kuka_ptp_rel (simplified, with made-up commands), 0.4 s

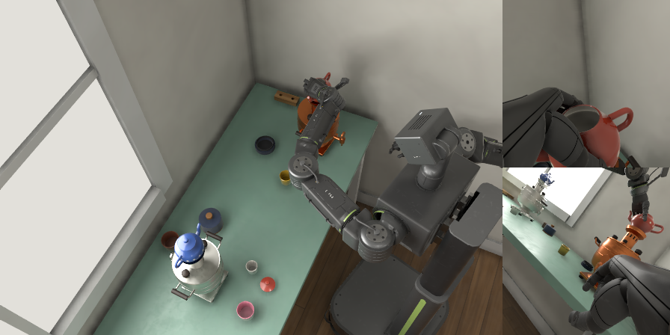R joints -51 39 23 108 130 -44 -96, 289 -329 67, 36 42 -83, 68 49 54, 19, tips 13 17 104, 13 62 105, 5 36 63, -9 34 55, -18 33 50. L joints 87 -6 -87 70 37 -56 107, 601 -234 341, 19 -60 -78, -98 -10 -17, 81, tips 12 9 103, 17 -85 105, 3 -88 106, -11 -87 103, -24 -83 89. Torso joints 758. Base. Camera -131 777 1748, 42 -35 -84, -74 -67 -9

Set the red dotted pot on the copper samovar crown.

R: GRIP(19.8)
L: PTP_REL {A1 -0.52, A2 0.02, A3 -0.21, A4 -0.10, A5 -0.55, A6 0.32, A7 0.20}
L: GRIP(68.7)
